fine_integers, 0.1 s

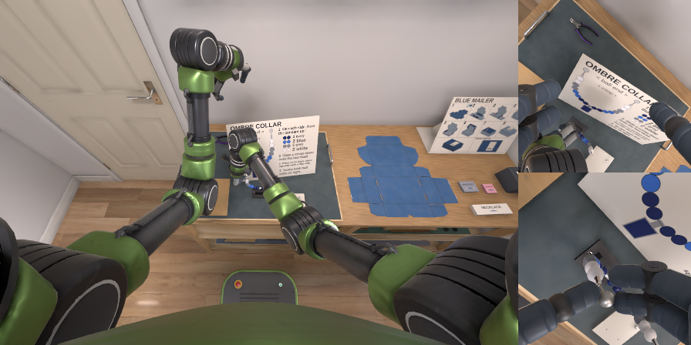R 539 65 981, 23 -13 -96, 83 -49 26, 7, tips 0 -12 130, 12 11 131, -12 13 131. L 666 97 1328, 41 7 -91, 56 -81 18, 72, tips 0 45 145, 12 -43 147, -12 -44 146. Base. Camera 102 2 1769, 50 1 -87, 1 -100 0
53928,6503,98077,25207,14404,1954,720,0,-1229,12957,1152,1142,13096,-1151,1259,13088,66567,9668,132824,28643,9427,6472,7191,0,4547,14511,1152,-4311,14656,-1152,-4397,14643,0,0,0

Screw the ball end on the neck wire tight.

53917,6507,98079,25207,14404,1954,0,0,-729,12957,1152,642,13096,-1152,1259,12988,66549,9669,132834,28650,9426,6480,7169,0,4521,14511,1152,-4299,14661,-1152,-4383,14642,0,-1,0
